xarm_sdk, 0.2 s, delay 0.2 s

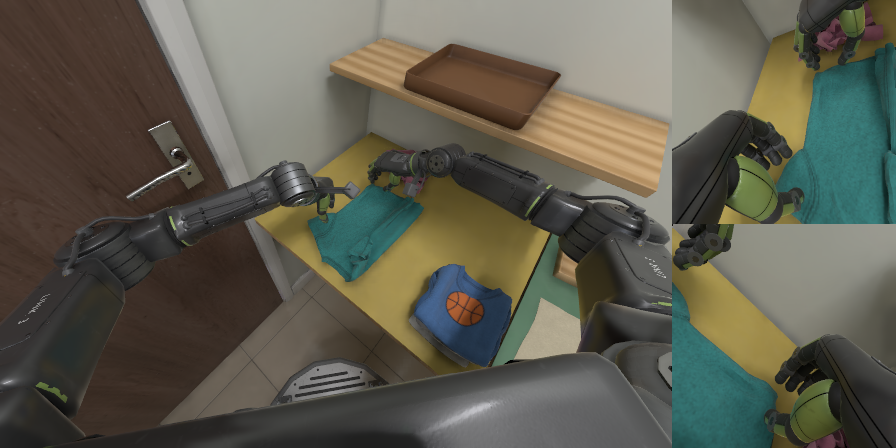R 611 -221 69, 25 8 -97, 70 67 24, 29, tips 15 25 125, 21 69 125, 4 68 125, -13 69 121, -27 71 109. L 511 -51 90, -4 -10 -99, -95 32 0, 34, tips 15 -22 124, 21 -71 125, 4 -71 125, -13 -72 122, -28 -73 109. Base. Head -8 54. Camera 96 -13 604, 58 -9 -81, -15 -99 0
right.set_servo_cartesian([610.8, -220.7, 68.8, 166.3, 6.2, 132.2])
right.set_gripper_position(253)
right.move_thumb(15.3, 24.8, 124.5)
right.move_index(21.0, 68.7, 125.0)
right.move_middle(3.9, 68.1, 125.3)
right.move_ring(-12.7, 68.6, 121.4)
right.move_little(-27.2, 70.9, 108.8)
left.set_servo_cartesian([511.3, -51.2, 90.1, 179.9, -6.3, -108.4])
left.set_gripper_position(300)
left.move_thumb(14.8, -22.3, 124.2)
left.move_index(21.0, -71.1, 124.9)
left.move_middle(4.0, -71.1, 125.2)
left.move_ring(-12.7, -71.7, 121.9)
left.move_little(-27.8, -73.5, 109.3)
base.move(0.0, 0.0, 0.0)
head.move(-8.5, 53.7)

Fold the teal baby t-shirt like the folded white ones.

right.set_servo_cartesian([621.9, -209.6, 67.3, 167.8, 5.4, 132.3])
right.set_gripper_position(257)
right.move_thumb(15.2, 24.9, 124.5)
right.move_middle(4.1, 68.7, 125.7)
right.move_little(-27.2, 70.7, 108.8)
left.set_servo_cartesian([523.4, -41.2, 79.9, 180.3, -8.1, -92.4])
left.set_gripper_position(301)
left.move_thumb(14.8, -22.2, 124.2)
left.move_index(21.0, -71.2, 124.9)
left.move_middle(4.0, -71.2, 125.2)
left.move_ring(-12.6, -71.7, 121.8)
left.move_little(-27.8, -73.7, 109.3)
base.move(0.1, 0.1, 0.0)
head.move(-8.3, 53.7)
